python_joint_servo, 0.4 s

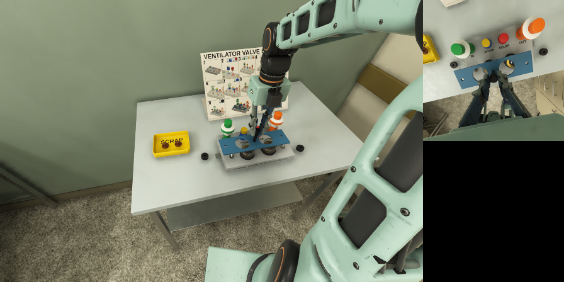R joints 23 14 34 108 -9 61 -6, 454 47 173, -1 0 -100, 35 -94 0, 21. Torso joints 327. Base. Camera -2 145 611, 65 8 -75, 13 -99 0
arm.servo_j([0.406, 0.241, 0.592, 1.884, -0.149, 1.067, -0.110])
arm.gripper.move(0.021)
torso.move(0.327)
base.move(0.000, 0.000, 0.000)

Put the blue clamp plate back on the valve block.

arm.servo_j([0.429, 0.289, 0.562, 1.875, -0.181, 1.030, -0.146])
arm.gripper.move(0.010)
